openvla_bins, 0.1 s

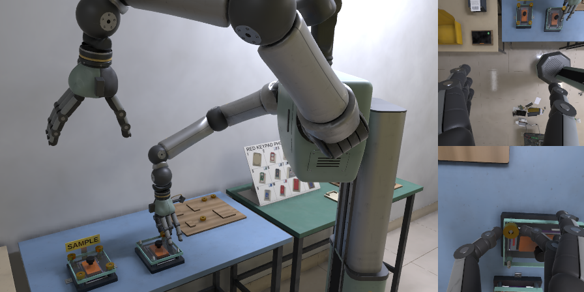R -215 333 1458, -1 95 30, 64 24 -73, 30, tips 0 -24 145, 23 80 144, 0 23 146, -23 82 144. L -266 -30 776, -21 87 44, 86 -5 51, 126, tips 0 76 145, 23 -74 147, 0 -74 147, -23 -74 147. Base. Camera 1588, 1 -96 -29

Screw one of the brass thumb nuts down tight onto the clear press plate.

128 128 128 128 125 127 67 128 127 128 128 134 125 128 128 128 128 133 125 128 128 128 128 128 128 255 128 128 128 128 128 128 128 128 128 128 128 128 128 128 128
